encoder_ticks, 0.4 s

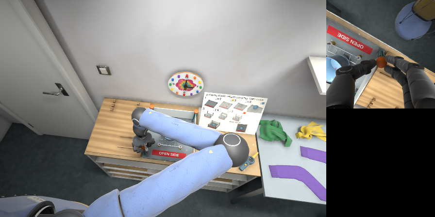R joints 92 60 -113 129 -72 -11 41, 535 -328 173, -1 2 -100, -43 90 2, 21, tips 0 -22 176, 15 22 177, -15 20 178. Torso joints 861. Base. Camera 131 -499 1312, 52 6 -85, 11 -99 0
3100,2731,760,3513,1229,1919,2518,21,0,-22,176,15,22,177,-15,20,178,861,0,0,2048

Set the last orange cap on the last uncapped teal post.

3095,2730,759,3510,1233,1915,2515,6,0,-14,174,15,15,176,-15,13,175,861,0,0,2048
